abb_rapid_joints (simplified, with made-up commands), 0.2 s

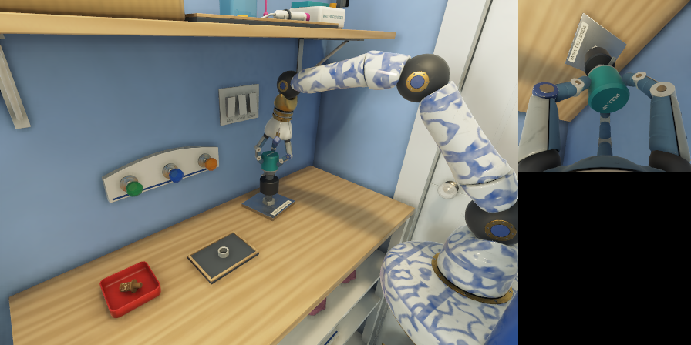R joints -24 32 -4 72 2 63 -1, 608 213 186, 21 7 -98, 91 35 22, 53, tips 0 -31 145, 32 18 147, -31 19 147. Torso joints 503. Camera -77 687 552, 76 -47 -45, -52 -85 2
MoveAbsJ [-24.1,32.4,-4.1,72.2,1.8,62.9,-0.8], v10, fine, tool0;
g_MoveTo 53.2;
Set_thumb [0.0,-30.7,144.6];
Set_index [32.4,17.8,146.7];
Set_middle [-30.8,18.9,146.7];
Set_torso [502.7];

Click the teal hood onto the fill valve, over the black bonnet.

MoveAbsJ [-24.1,32.2,-4.2,72.5,1.8,62.5,-0.8], v10, fine, tool0;
g_MoveTo 55.4;
Set_thumb [0.0,-30.5,144.2];
Set_index [33.8,19.0,146.0];
Set_middle [-32.2,20.0,146.0];
